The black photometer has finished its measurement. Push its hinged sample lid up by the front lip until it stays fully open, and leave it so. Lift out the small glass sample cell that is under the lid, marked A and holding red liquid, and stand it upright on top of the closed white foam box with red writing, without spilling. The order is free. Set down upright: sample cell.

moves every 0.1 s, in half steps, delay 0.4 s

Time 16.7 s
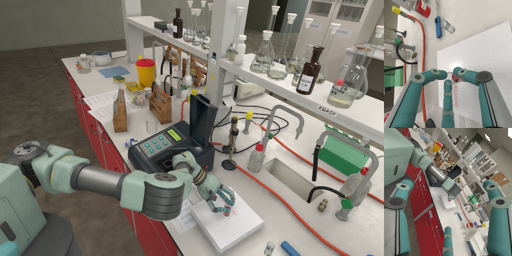C534 R452577273516530594598482489142t500418647i571541647m429541647e440623191 L543681390574565481448538424018t500521646i509495641m483490647e487611340

Lt500501500i501500500m499500500
Lt500502500i502499500m498499500
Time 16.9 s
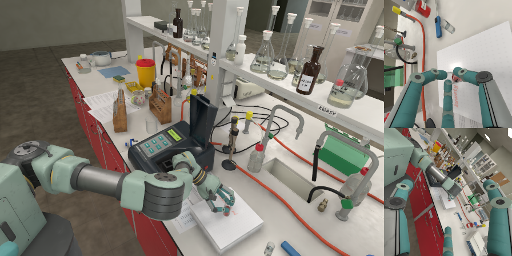C534 R452577273516530594598482489142t500418647i571541647m429541647e440623191 L543681390574565481448538424018t500521646i509495641m483490647e487611340

Lt500503500i503498500m497499500
Lt500504500i504497501m496499500
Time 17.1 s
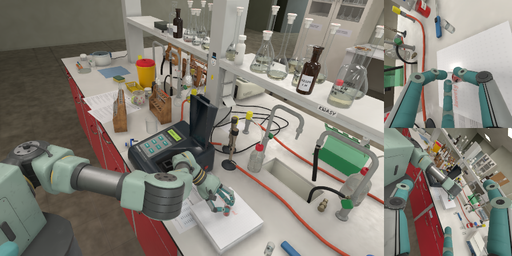C534 R452577273516530594598482489142t500418647i571541647m429541647e440623191 L543681391574565481448538424018t500521646i509495641m484490647e487611340

Lt500512500i514492503m488494499
Lt500513500i518490504m486493500
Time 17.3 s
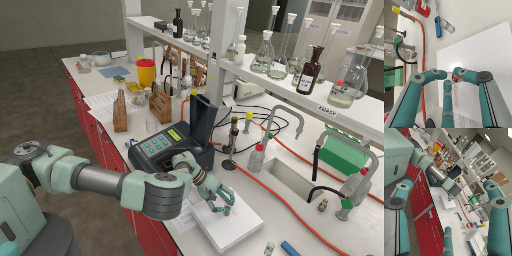C534 R452577273516530594598482489142t500418647i571541647m429541647e440623191 L543681391574565481448538424020t500522646i509494641m483489647e487611341

L499496501i517491504m489494500
Li511494502
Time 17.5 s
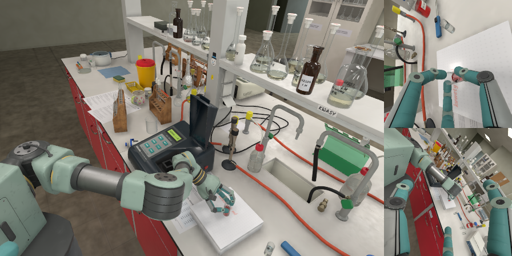C534 R452577273516530594598482489142t500418647i571541647m429541647e440623191 L543682391574565482448538424024t500524646i511493641m481488647e487611341

hold
L499498501
